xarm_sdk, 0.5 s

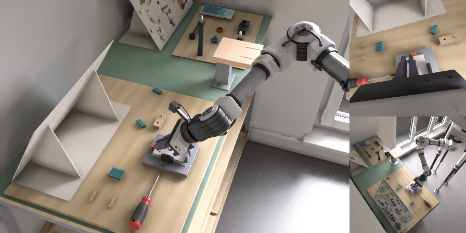R 830 55 924, 73 0 -69, -1 -100 -1, 8. Base. Camera 500 813 1841, 25 -67 -70, -94 -34 0
arm.set_servo_cartesian([830.0, 55.3, 923.7, -179.5, -46.6, -1.0])
arm.set_gripper_position(59)
base.move(0.0, 0.0, 0.0)

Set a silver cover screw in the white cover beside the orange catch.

arm.set_servo_cartesian([829.5, 55.7, 919.2, -179.5, -46.5, -1.0])
arm.set_gripper_position(2)
base.move(0.0, 0.1, 0.0)
